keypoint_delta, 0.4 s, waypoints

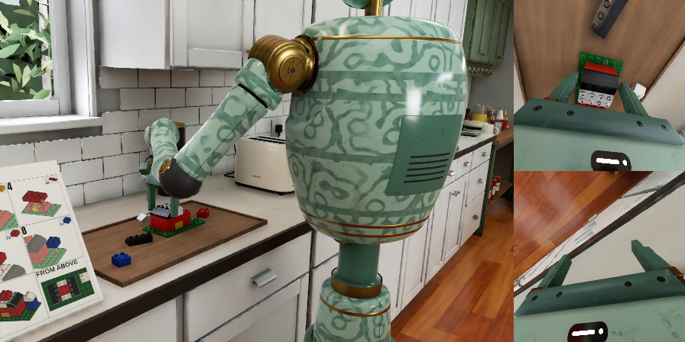R 366 389 1617, 0 100 0, -86 0 -50, 110. L -248 393 1213, 0 100 0, -84 0 54, 75. Base. Camera 1374, 1 22 98, 100 -4 0

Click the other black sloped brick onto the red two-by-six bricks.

R500500500 L493453485492501485508501517 B500500500
